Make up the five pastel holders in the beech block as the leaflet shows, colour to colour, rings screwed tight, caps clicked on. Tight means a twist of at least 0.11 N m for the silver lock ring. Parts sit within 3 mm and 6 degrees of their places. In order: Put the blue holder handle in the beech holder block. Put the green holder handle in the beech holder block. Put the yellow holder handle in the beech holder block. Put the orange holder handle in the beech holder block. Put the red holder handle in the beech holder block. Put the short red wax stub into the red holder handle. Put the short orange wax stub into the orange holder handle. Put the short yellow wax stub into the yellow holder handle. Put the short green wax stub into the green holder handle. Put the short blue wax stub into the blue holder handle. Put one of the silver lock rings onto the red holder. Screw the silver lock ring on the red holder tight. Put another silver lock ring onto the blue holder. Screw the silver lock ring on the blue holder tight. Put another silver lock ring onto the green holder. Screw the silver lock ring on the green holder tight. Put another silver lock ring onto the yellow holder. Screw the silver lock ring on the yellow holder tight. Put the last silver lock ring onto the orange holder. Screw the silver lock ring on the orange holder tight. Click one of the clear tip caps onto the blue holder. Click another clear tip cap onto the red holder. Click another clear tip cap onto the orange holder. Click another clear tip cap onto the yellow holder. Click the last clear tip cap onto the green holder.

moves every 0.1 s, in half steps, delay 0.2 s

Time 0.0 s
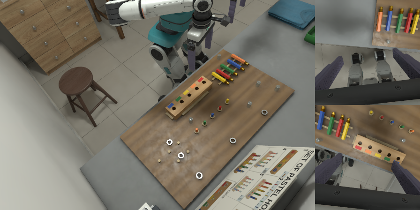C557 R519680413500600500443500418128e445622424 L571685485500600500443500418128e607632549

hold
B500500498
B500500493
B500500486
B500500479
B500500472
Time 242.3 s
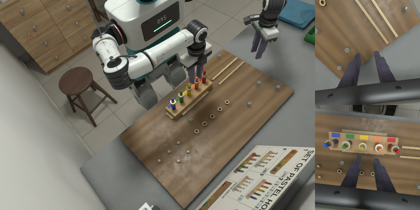C557 R513700399500600500573500569032e448633362 L587706434500600500480500598036e591650509

R493522466500404500500
R491526469500404500500
R491526469500404500500
R491526469500404500500
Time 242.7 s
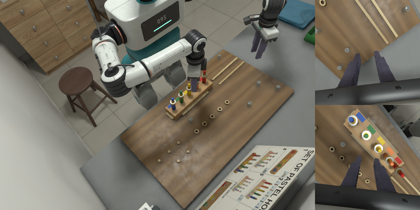C557 R511705392500600500508500600032e445639358 L587706434500600500480500598036e591650509

R491526469500404500500
R493526466500406500500
R493526468500406500500
R491528469500404498500e481516493
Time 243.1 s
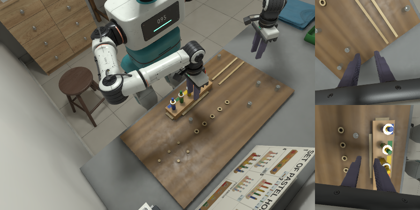C557 R509711385500600500440499580032e441645356 L587706434500600500480500598036e591650509

R491528469500404498500e479512494
R491530469498404500500
R493532468498404500500
R493536468500406500500
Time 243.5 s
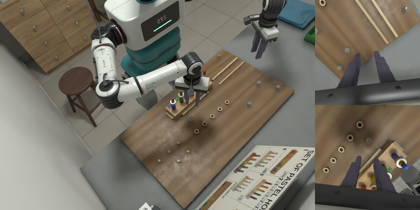C557 R507718377500600500401500511032e435651354 L587706434500600500480500598036e591650509

R491540469500408500500
R492538473500422500500
R494536480500442500500
R497530488498464500500
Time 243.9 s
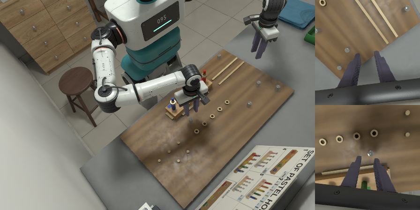C557 R506725372500600501412500453032e433655353 L587706434500600500480500598036e591650509

R500520494498482500500
R500510500
hold
R500502500
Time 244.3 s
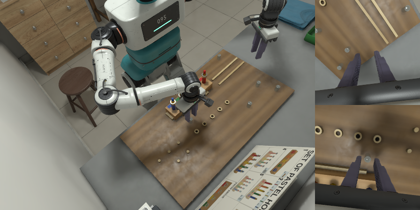C557 R505731369500600500426500433032e432658353 L587706434500600500480500598036e591650509

hold
R500500500
R500510500
R500528500
R498536500
R498530498
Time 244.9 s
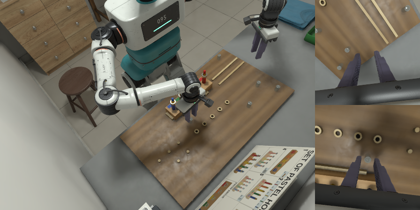C557 R505732369500600500425500433032e432658353 L587706434500600500480500598036e591650509

R500520498500500498477
hold
hold
hold
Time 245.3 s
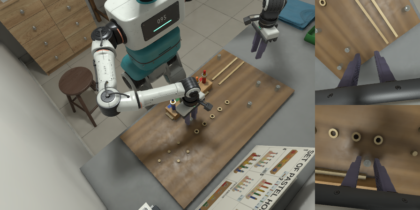C557 R505738369500600500425500433032e432661353 L587706434500600500480500598036e591650509

hold
hold
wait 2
R498480502
R496456504
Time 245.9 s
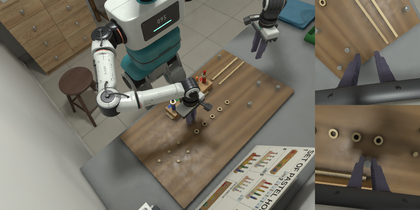C557 R505738369500600500425500433018e432662353 L587706434500600500480500598036e591650509

R487426509
R471406518
R458398529e472444498
R449400538
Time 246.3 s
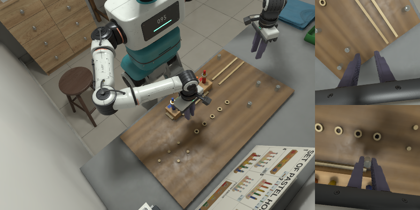C557 R503726371501600499425500433018e430657353 L587706434500600500480500598036e591650509

R443410543
R443424543502500504500
R453456534
R466486525
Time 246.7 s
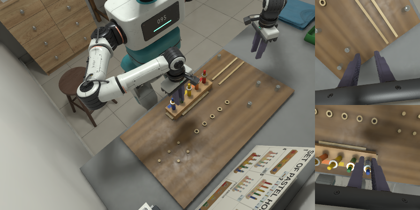C557 R492706379501600499425500433018e422647353 L587706434500600500480500598036e591650509

R483504513
R494512504
R498512502
R500508500
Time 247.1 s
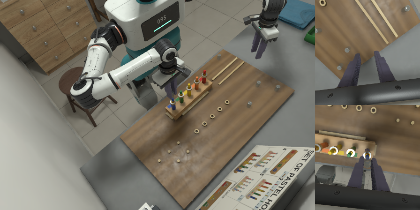C557 R486702383500600500425500433018e418644353 L587706434500600500480500598036e591650509

R500504500
R500504500
hold
hold
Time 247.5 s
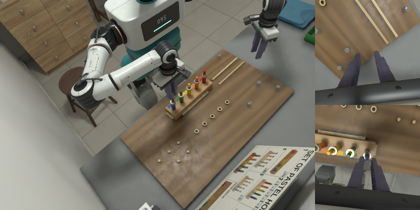C557 R486704384500600500425500433018e418645353 L587706434500600500480500598036e591650509

hold
R502500500504500504500
R502502498511500509500
R504504498515500513500
R504506498515500513500
